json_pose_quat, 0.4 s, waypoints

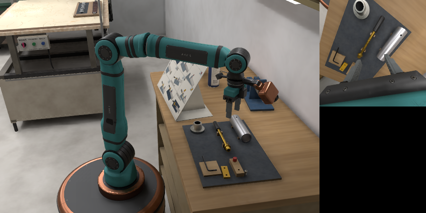R 555 -299 160, -1 0 -100, 72 70 0, 66. Base. Camera 94 -1432 863, 12 86 -49, 99 -15 -3
{"arm": {"position": [0.555, -0.299, 0.160], "rotation": [0.003, -0.390, -0.921, 0.000], "gripper": 0.066}, "base": [0.000, 0.000, 0.000]}

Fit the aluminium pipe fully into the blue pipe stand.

{"arm": {"position": [0.593, -0.264, 0.130], "rotation": [0.001, -0.603, -0.798, 0.001]}}
